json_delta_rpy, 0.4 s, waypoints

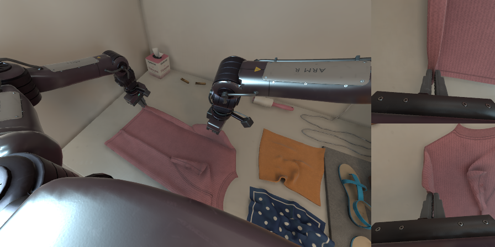R 461 16 146, 11 -2 -99, -97 21 -11, 2. L 546 428 59, 20 -4 -98, -96 21 -21, 5. Base. Head 20 54. Camera 124 28 628, 55 20 -81, 34 -94 0

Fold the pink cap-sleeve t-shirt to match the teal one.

{"right": {"position": {"x": -41.6, "y": 8.9, "z": -1.3}, "rotation": {"roll": -0.3, "pitch": -0.9, "yaw": 0.0}, "grip": 0.00}, "left": {"position": {"x": -12.7, "y": 3.0, "z": -0.4}, "rotation": {"roll": -0.6, "pitch": -2.1, "yaw": 0.0}, "grip": 0.06}, "base": {"forward": 0.1, "left": 0.0, "turn_left": 0.0}}
